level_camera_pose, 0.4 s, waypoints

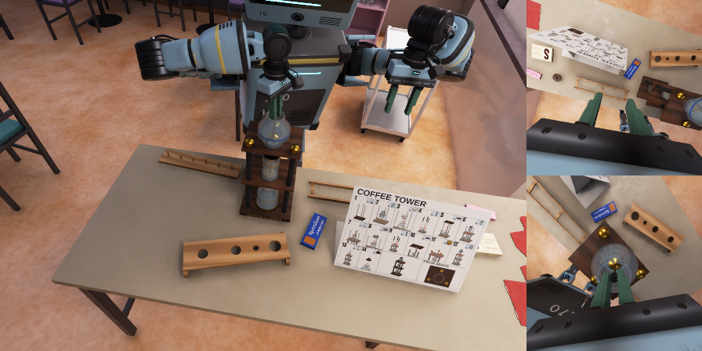R 62 537 731, 6 100 -5, -62 0 -78, 12. L 386 463 675, -1 99 -14, -99 0 11, 42. Base. Camera 993, 4 74 67, 100 -5 0
R516634433506600495438500422012 L596616419499599486401500511042 B500500500

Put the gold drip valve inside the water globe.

R516635433506600495438500422008 L596616419499599486401500512042
